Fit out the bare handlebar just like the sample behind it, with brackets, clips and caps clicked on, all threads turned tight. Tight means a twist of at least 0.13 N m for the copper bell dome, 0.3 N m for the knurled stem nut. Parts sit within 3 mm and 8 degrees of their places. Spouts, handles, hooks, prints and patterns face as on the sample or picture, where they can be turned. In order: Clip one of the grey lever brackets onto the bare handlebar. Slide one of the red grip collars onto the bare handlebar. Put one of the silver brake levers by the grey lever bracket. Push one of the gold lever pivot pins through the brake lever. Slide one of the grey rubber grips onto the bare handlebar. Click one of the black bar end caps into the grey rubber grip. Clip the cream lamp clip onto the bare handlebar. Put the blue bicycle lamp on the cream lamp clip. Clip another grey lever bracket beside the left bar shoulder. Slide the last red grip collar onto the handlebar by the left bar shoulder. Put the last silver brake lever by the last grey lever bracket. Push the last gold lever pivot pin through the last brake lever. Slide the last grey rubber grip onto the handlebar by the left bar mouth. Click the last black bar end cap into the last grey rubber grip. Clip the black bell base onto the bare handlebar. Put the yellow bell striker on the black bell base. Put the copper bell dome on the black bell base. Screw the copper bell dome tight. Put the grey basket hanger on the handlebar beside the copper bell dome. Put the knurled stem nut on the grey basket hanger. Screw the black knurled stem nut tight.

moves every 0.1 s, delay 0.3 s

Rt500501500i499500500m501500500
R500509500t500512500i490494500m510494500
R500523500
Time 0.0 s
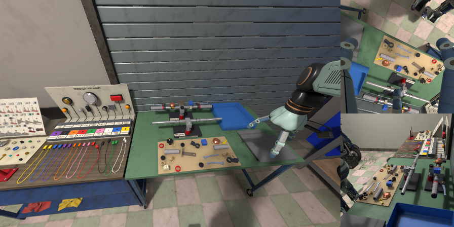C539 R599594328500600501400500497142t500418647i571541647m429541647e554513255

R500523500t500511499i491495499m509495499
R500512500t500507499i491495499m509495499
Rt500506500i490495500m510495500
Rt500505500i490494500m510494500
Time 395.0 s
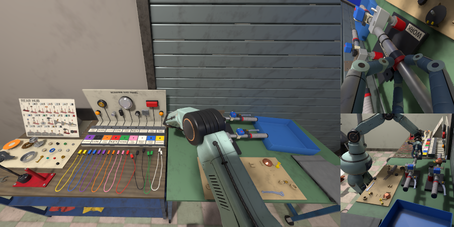C539 R551654381584554502446584498024t500485644i519513646m482513646e524565317

R509504500i493494498m507493498
R502504500t500494501i498497499m502496499
R498503500t500488502i504501500m496501500
R494500500t500487502i506504501m493503500
R486493500i507505501m492505501
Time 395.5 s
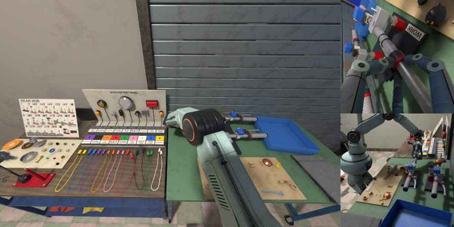C539 R550654381584554502446584498023t500485644i519511646m482512646e523566317

R481487499i504503501m495503501
R480483499i502501500
R482484500
R489491500
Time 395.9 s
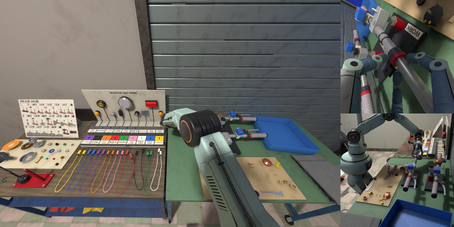C539 R545652381585553502447585498040t500472647i524514647m475514646e520567316

R496497500
hold
hold
Rt500499500
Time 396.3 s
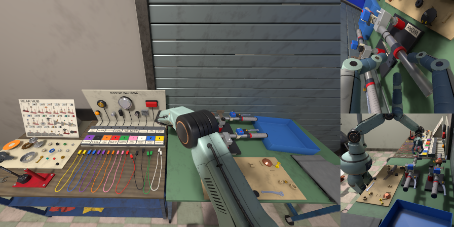C539 R539647381585553502447585498042t500471647i525515647m474515647e518566315

Rt500492502i506504502m494504502
Rt500476505i521512505m479512505
Rt500460503i536521503m464521502
Rt500460499i538522498m462522498
Rt500469495i527516495m473516495
Rt500483496
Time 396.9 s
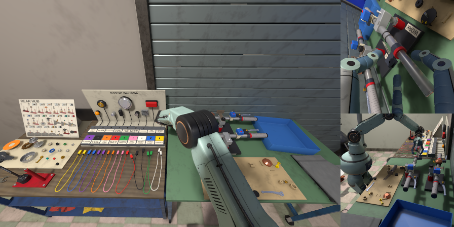C539 R539647381585553502447585498071t500456651i537522651m463522651e517566315

hold
Ri502501499m498501499
R501499499t500507500i496497500m504497500
R506495495501501501500t500513500i490494500m510494500
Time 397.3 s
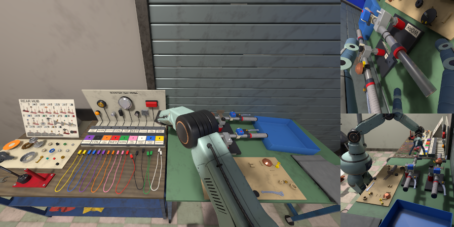C539 R539647381585553502447585498142t500418647i569541647m430541647e517566315

R513490491503502503500i490494500
R518485487505503504500t500509499i491495499m508495499
R521483484506504505500t500506499i491495499m509495499
R524484482507506506500t500506500i491494500m509495500
